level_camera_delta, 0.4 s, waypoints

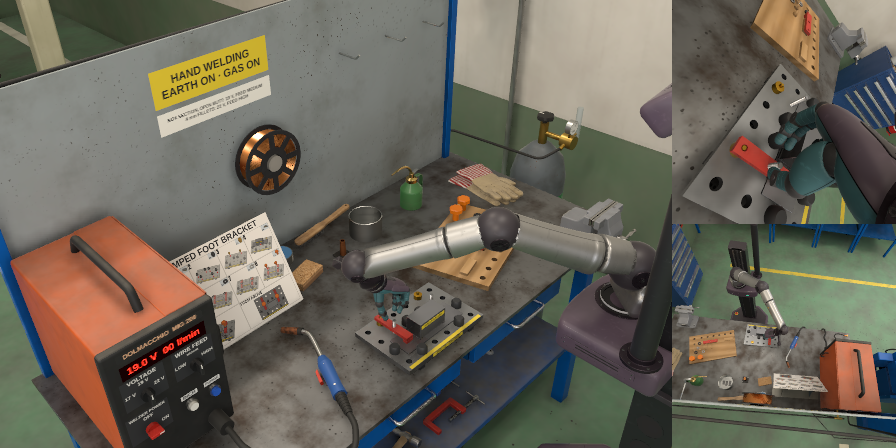R 92 1243 1383, 8 99 -12, 71 3 71, 29, tips 15 24 124, 23 68 125, 7 69 125, -10 42 60, -21 39 54. Base. Camera 1332, -3 57 82, 100 5 0

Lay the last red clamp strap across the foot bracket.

R568477581500454502504t500498500i500503500m500503500r500500504l500500504
